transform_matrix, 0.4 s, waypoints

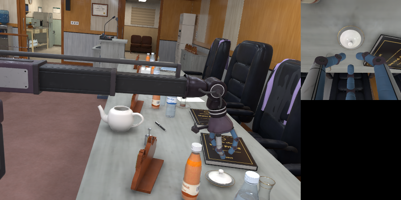R 57 -937 124, 0 -30 -95, 87 -47 15, 31, tips 0 -23 146, 21 11 147, -20 11 147. Camera -800 -568 547, 96 -9 -27, -7 -99 9
matrix: 0.492 0.870 0.000 0.057 0.829 -0.469 -0.303 -0.937 -0.264 0.149 -0.953 0.124; gripper: 0.031; thumb: 0.000 -0.023 0.146; index: 0.021 0.011 0.147; middle: -0.020 0.011 0.147

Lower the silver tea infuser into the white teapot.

matrix: 0.369 0.928 0.043 0.187 0.898 -0.345 -0.273 -0.881 -0.239 0.139 -0.961 0.122; gripper: 0.030; index: 0.020 0.011 0.146
